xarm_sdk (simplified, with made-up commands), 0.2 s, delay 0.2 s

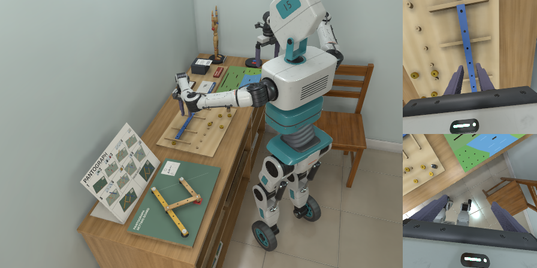R 417 -143 331, 0 0 -100, 0 -100 0, 128. L 558 360 86, 0 0 -100, 81 58 0, 36. Base. Camera -918 1071 1344, 66 -36 -66, -53 -84 -8
right.set_servo_cartesian([417.3, -143.4, 331.4, -180.0, 0.0, 0.0])
right.set_gripper_position(850)
left.set_servo_cartesian([558.0, 359.7, 86.0, -180.0, 0.3, 125.8])
left.set_gripper_position(239)
base.move(0.0, 0.0, 0.0)

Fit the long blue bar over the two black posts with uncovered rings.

left.set_servo_cartesian([557.3, 360.6, 53.6, -180.0, 0.3, 126.3])
